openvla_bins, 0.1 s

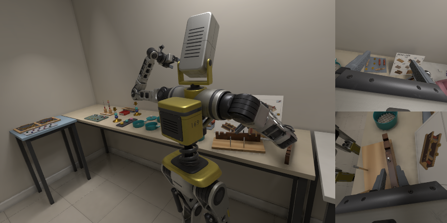R 449 127 1117, -49 73 47, 35 -33 88, 29. L 66 -320 1186, 76 16 63, 64 -1 -77, 110. Base. Camera 592, -11 -95 -31

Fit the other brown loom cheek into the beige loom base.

131 118 120 129 138 130 78 128 128 128 128 128 128 255 128 128 128
